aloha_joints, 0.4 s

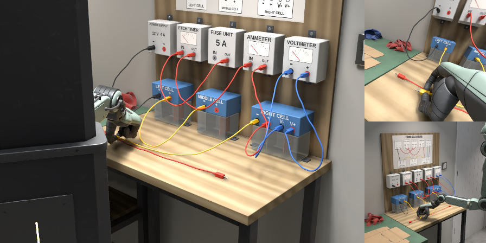R joints 35 -5 100 7 -48 21, 533 -242 12, 36 17 -92, 61 -79 10, 0, tips 22 42 128, 25 67 131, 8 53 81, -14 49 72. Torso joints 757. Base. Camera -955 -41 592, 91 -26 -33, -27 -96 0
[0.608, -0.095, 1.749, 0.131, -0.832, 0.373, 0.00, 0.022, 0.042, 0.128, 0.025, 0.067, 0.131, 0.008, 0.053, 0.081, -0.014, 0.049, 0.072, 0.757, 0.000, 0.000, 0.000]

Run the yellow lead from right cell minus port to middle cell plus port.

[0.734, -0.069, 1.886, 0.112, -1.070, 0.632, 0.00, 0.024, 0.052, 0.123, 0.027, 0.056, 0.125, 0.008, 0.054, 0.075, -0.014, 0.050, 0.068, 0.757, 0.000, 0.000, 0.000]
